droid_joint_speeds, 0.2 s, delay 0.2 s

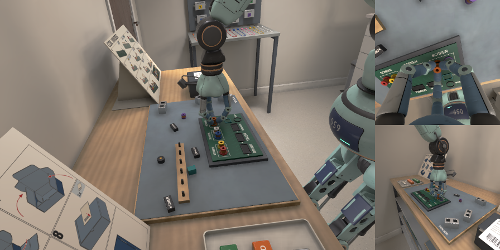R joints 3 30 105 1 37 136, 476 -26 50, 0 0 -100, -76 -65 0, 9, tips 0 -12 145, 10 6 145, -12 7 145. Torso joints 289. Base. Camera 567 591 417, -1 -85 -52, -99 7 -9

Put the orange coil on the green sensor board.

[0.00, 0.01, -0.01, 0.00, 0.00, 0.00, 1.00, 0.000, -0.008, 0.005, 0.015, 0.008, 0.011, -0.014, 0.009, 0.010, 0.000, 0.000, 0.000, 0.00]
